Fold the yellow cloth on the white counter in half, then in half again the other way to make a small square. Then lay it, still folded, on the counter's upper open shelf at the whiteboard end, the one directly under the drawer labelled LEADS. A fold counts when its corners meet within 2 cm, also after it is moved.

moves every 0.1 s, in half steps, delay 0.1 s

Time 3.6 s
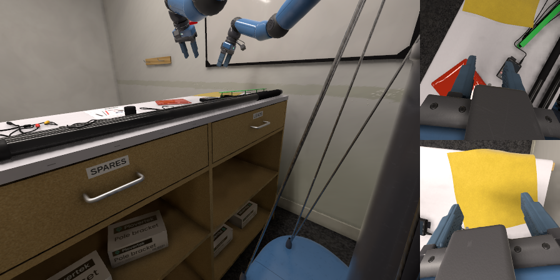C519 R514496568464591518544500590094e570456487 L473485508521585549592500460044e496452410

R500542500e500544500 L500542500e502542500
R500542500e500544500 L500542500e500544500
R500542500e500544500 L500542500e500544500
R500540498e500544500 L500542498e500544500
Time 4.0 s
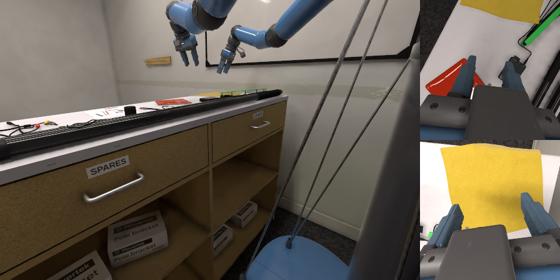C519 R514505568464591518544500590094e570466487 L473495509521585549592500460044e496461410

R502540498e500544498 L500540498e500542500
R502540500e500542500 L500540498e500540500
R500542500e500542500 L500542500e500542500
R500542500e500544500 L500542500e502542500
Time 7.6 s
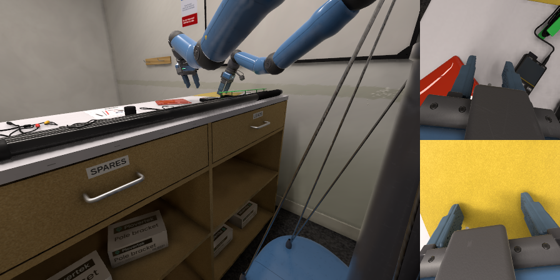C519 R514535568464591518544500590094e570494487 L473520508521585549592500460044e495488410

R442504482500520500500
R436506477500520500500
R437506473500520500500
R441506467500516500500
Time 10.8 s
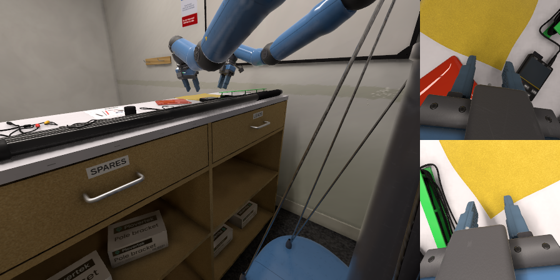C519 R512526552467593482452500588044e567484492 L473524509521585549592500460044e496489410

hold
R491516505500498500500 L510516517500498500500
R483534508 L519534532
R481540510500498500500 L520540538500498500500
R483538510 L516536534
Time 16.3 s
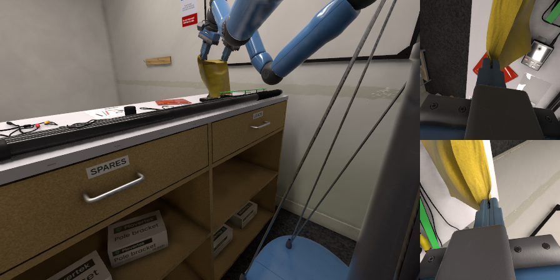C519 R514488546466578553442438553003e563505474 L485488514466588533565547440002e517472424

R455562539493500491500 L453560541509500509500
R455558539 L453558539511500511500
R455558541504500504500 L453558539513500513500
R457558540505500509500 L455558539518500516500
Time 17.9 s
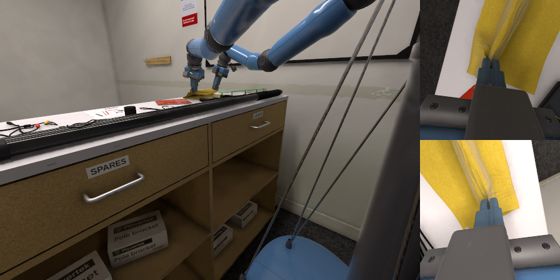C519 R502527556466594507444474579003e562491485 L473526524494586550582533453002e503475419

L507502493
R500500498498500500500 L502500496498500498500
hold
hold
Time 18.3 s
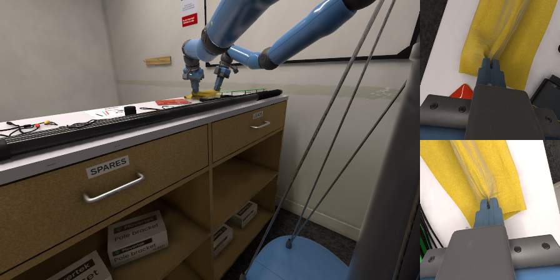C519 R504528554466594499447481582003e563489487 L475527522503587550586523454002e501476418

hold
R506504503490510499500 L508504497499496492500
R510508503482518498500 L517508496500492482500
R511508505480520498500 L519510494498490478500
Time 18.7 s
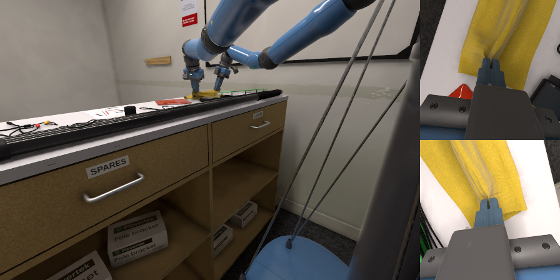C519 R505529555466594497449484584003e563488488 L476528522505587549587521455002e501476418

R511508505478520498500 L521510494498490478500
R510510505478520498500 L521510496498490478500
R508514505482520498500 L519514496498492478500
R504518504490512499500 L508518499502496484500
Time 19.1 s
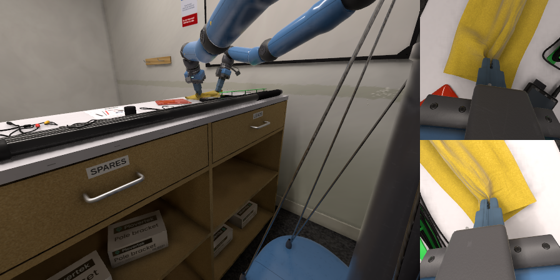C519 R507531556466593487462499593003e564478493 L480530521516586549592505462002e500476418

R500522502496504502500 L500522500503498488500
R498520502498500504500 L496520502505498492500
R498516502499500506506 L496514500506500497510
R502512500500500500500 L500510498500500500507
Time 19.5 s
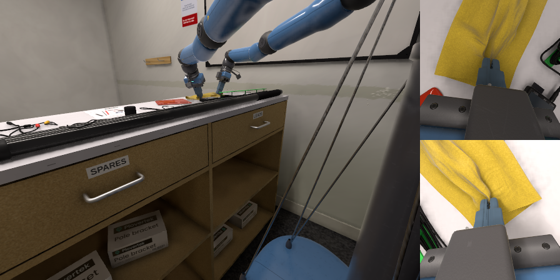C519 R507535557465592484467504594003e564470495 L481535521523583552593497464002e498473418

R506512501501500494516 L503512494494500503516
R508514501 L505512492490500503500
R512512501500500498526 L507512491490500503528
R514512502500500498500 L505512490492500503500
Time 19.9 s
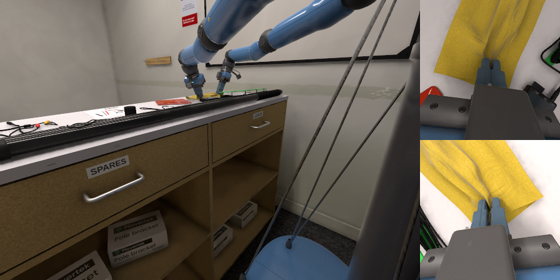C519 R508535556465593484468504595017e564471495 L482535521522583551593497464008e498474418

R514512502500500498513 L505510490496500502530
R516512502 L503510488
R514514504498500498511 L503510488496500500512
R516512502 L505510489
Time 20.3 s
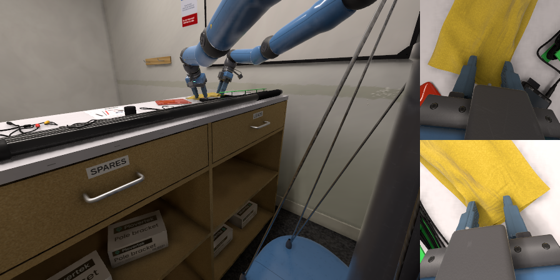C519 R510535556465593485467503594042e566478494 L483535519521585549593498464042e500481416

R516514504498502498505 L503512490498500500504
R514514504 L503512492
R512510503 L501508494
R510496501 L498494496
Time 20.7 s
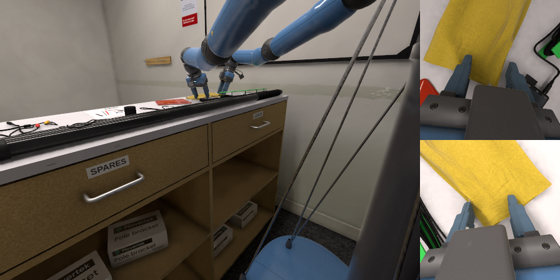C519 R512535556465592485467503594055e567479494 L484534517521584549593498463056e501485414

R510478505 L494476495
R512454521 L483454486
R517442532 L471442473
R512460521 L478462477
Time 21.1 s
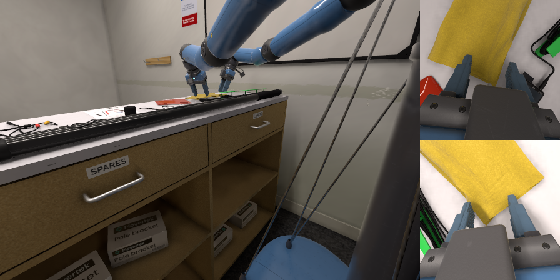C519 R514530559466593484468504595056e568477495 L483530516521585548593497464056e500486414

R503486506 L493488491
hold
hold
hold
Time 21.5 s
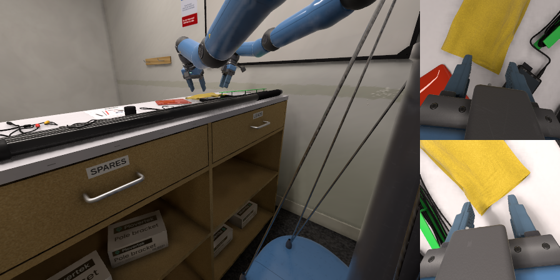C519 R515525562466593485468504595056e568469498 L480525513521585548593497464056e499487412

hold
L502498498
hold
hold
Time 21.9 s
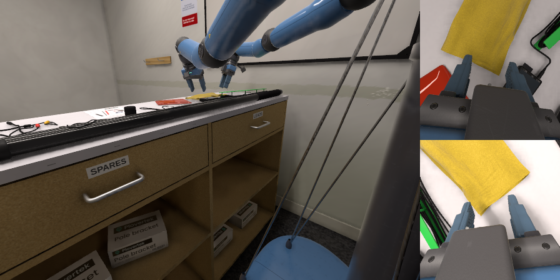C519 R515525562466593484468504595056e568469498 L480525513521585548593497464056e499487413

hold
R493498491502512502507 L489498489
R484498484502526502500 L479494476502502500500
R482500478502530502500 L473494469
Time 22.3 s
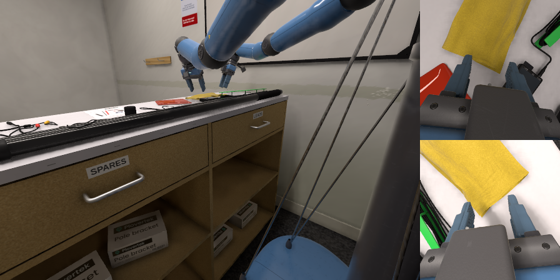C519 R514526561464593487474503596056e568473497 L478525511521585548593497464056e498488412

R482496480502530502500 L473494469504502500500
R480498478502534504508 L469494466504502500497
R471498469501550506500 L455492453504502498500
R462498460501568506508 L441490435504502498500
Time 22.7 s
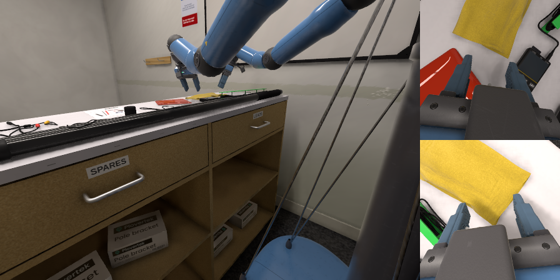C519 R510525556460592499500501600071e568489489 L472523504522584550593498462056e496493407

R459496455503576506500 L434490426506504499500
R459496453503576508505 L437488431506504501500
R460502457503576508500 L460492457504502500500
R462508464504578504500 L489498487
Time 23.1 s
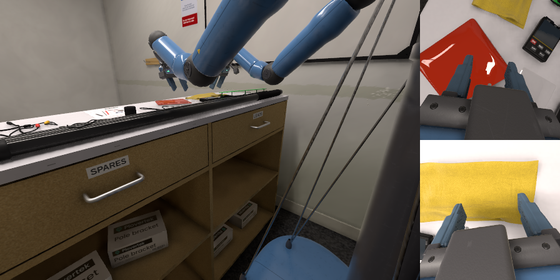C519 R501525546462589523554501584084e565505475 L458521489523582553592500460053e489500398

R463520470502578502500
R465530474500576502500 L502500502
R463534474500576502500
R465532474500572500500
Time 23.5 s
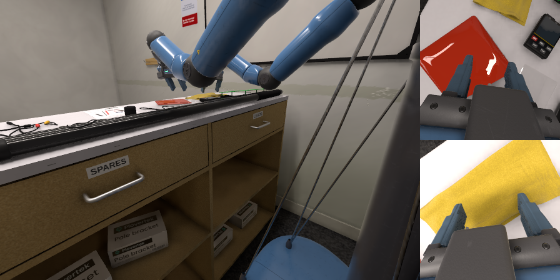C519 R493530540480589542591501541084e558509464 L458521489523582553592500460053e488500397

R478530481500546500500
R493528491500520500500
R500518498
R502512498
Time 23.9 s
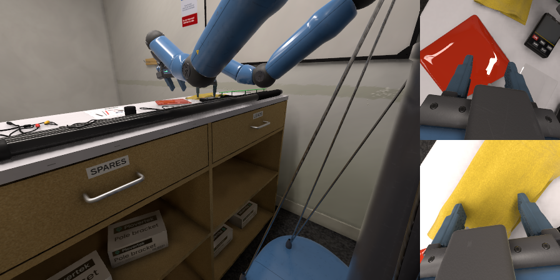C519 R489535537494588547599500512085e551507461 L457521489523581553592500460053e488500397

hold
R500512500
hold
hold
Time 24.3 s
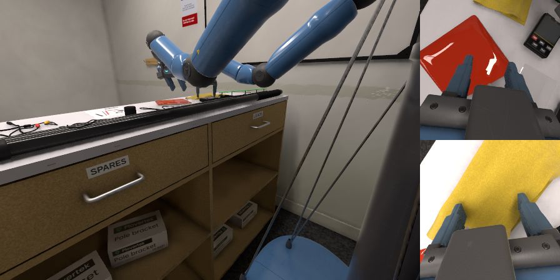C519 R489535537494588547599500512085e551506461 L458521489523581553592500460053e488500397

hold
L498500504
hold
hold
L500502500
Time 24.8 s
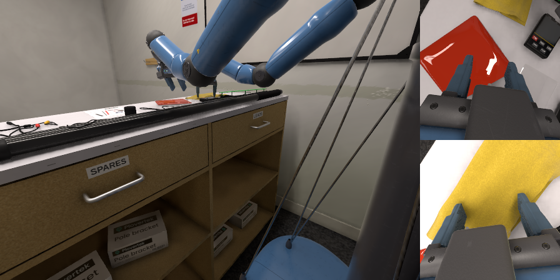C519 R489535537494588547599500512084e551506461 L457521489523581553592500460053e488500397

hold
R495512506498492504500
R486510515498476502500
R479508524498466502500
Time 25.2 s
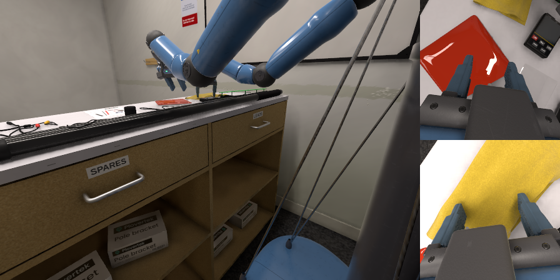C519 R488535537492588547599500517085e551506461 L458521489523581553592500460053e488500397

R477508528498464504500
R475506525498462504500
R475506525498462502500
R479506522500462502500
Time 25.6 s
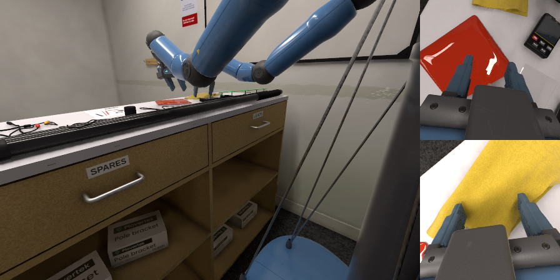C519 R483535542480589542591500542085e551504465 L458521489523581553592500460053e488500397

R485506512500462502500
R489506505498462502500
R492506501498462502500
R494506499498462502500
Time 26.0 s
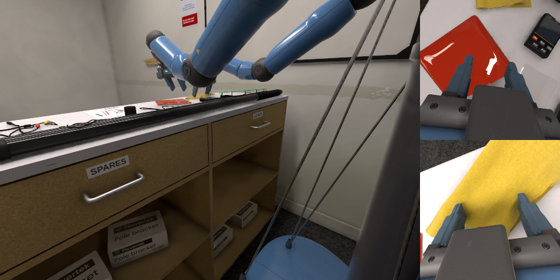C519 R480535545470589535576500565085e552501469 L458521489523581553592500460053e488500397

R494506497498464502500
R494508497498464502500
R492508495498462502500
R493508493498462502500
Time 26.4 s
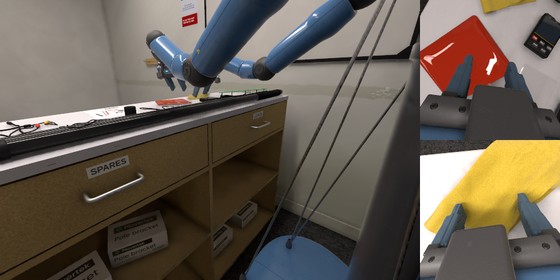C519 R479535544462589526556500583085e554500471 L458521489523581553592500460053e488500397

R491508491498462502500
R490508485498462502500
R486508480498462502500
R484508478496462502500
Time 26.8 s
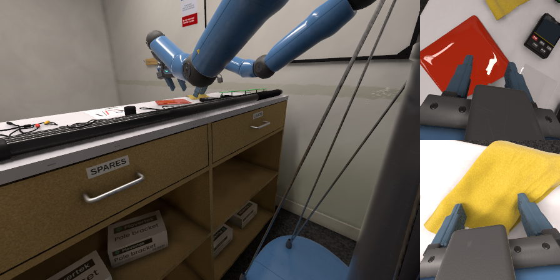C519 R477535542456588515532500595085e554498474 L458521489523581553592500460053e488500397

R487508476496462500500
R487508476498462500500
R487508476498462502500
R490506481496470502500
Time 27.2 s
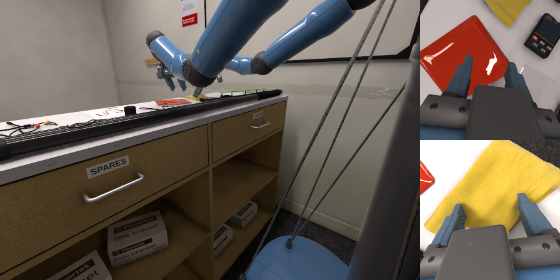C519 R474535537454589503505499600085e553494476 L458521489523581553592500460053e488500397

R495506489
hold
hold
R514478498498490500497 L505502509
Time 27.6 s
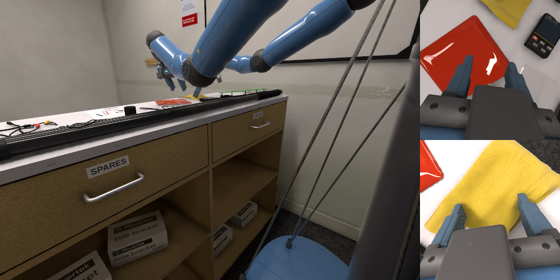C519 R473535536453589498496500600085e552492477 L458521489523582553592500460053e488500397

R532452498498480498490 L514504520
R545456495501466494500 L530506538
R552478488503450490484 L546510553
R554490484503442490500 L554512560
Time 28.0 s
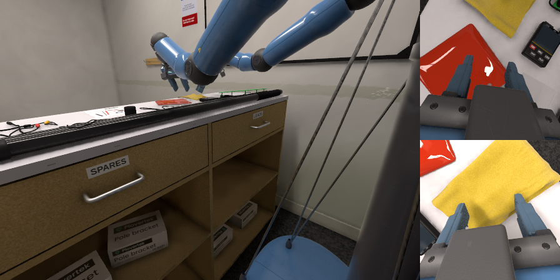C519 R480528534458590490477500597069e554491479 L462522495523582553592500460053e490499399

R554492484503442490490 L554510560
R552494484503442490500 L550512558
R548494485505446490500 L546510555
R531496491503468494500 L531506534
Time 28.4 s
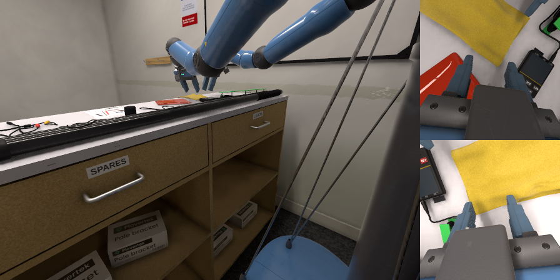C519 R492526531472593477438501578052e555488482 L473525508523582553592500460053e495494407

R512498497500490496500
R502498498500498498500
R498498498
hold
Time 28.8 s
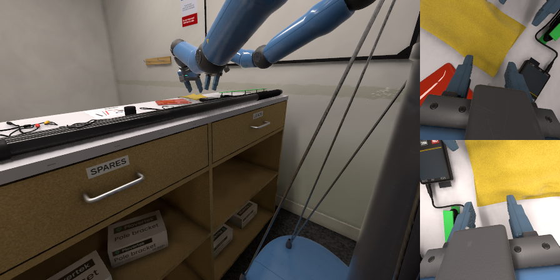C519 R494526530476594475430501572052e555487482 L476526511523582553592500460053e497491409

hold
hold
R500500500
hold
hold
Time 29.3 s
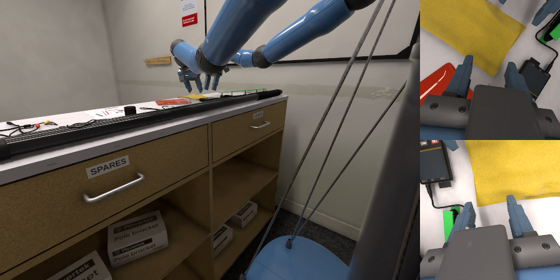C519 R494526530476594475430501572052e555487482 L476526511523582553592500460053e497491409

R484516496500502500500 L496516514500502500500
R466534494500504502500 L495532530500504500500
R462538494502504502500 L494536534500504502500
R468532495 L493534529502504502500
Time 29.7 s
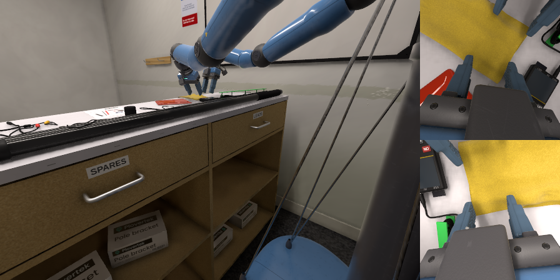C519 R490531530475594476432501573052e553486482 L475530515524582552591500458053e496486411

R480526496502502500500 L496526516
R494518499 L498516504
R500510498 L500510498500500500497
L500510498498498500496
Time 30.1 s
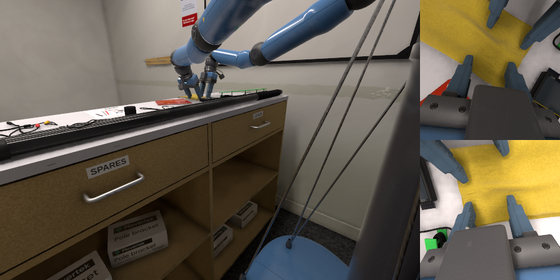C519 R486535529475594477433500574052e551485481 L474534518525581553590501457053e494475416

R500508500 L500510500498500500509
L500510500
L498510500500500502500
hold
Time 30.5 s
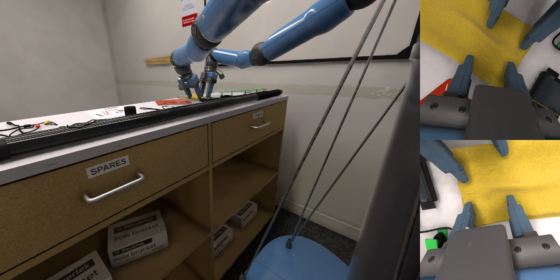C519 R486535529475594477433500574052e551485481 L474534518525581553590500457051e494473416

hold
hold
R502512498 L500514498
R502518496498500500490 L502520498498500502490
R504522496498500500490 L504524496
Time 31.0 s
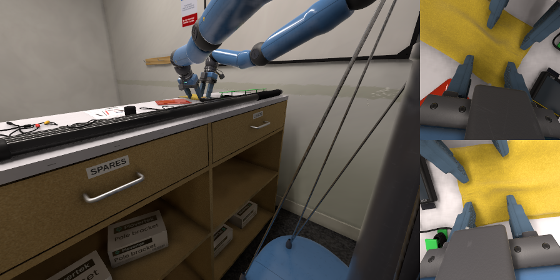C519 R486535529475594477433500574052e551485481 L475534518525581553590501457051e494475416

R504524496498500500490 L506526497498500500490
R505528494498500498490 L506528497
R502528498500500498490 L502530500498500502490
R502530498498500500490 L504532498496500502490
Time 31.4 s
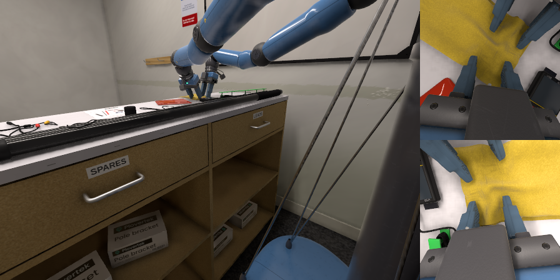C519 R487535528474594477433500574040e552486481 L476534517525580554590501457041e494477415

R502530498498500500490 L500532498496500504490
R502532498498500498490 L502534498496500502490
R500532500498500498490 L500534500496500502490
R500534500498500500490 L500536500496500502490
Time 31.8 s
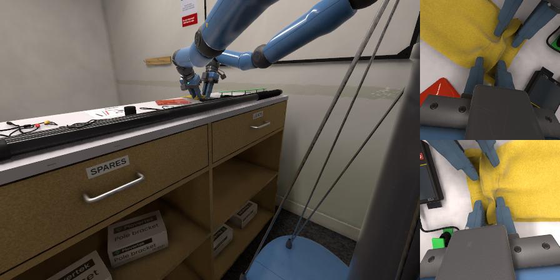C519 R488535527474594477433499574021e553488480 L477534517525580554590501457021e495480414

R500534500498500500492 L500536500496500502493
R502532500498500498493 L500536500496500502493
R502534498498500498495 L502536498496500502495
R502534498496500498495
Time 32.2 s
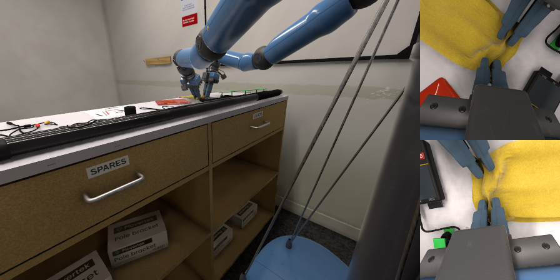C519 R489535526474594478433499574009e553490479 L478534517524580554590501457007e496483414

L500536498494500499500
hold
hold
R509506495506498505500 L510508497493506507490
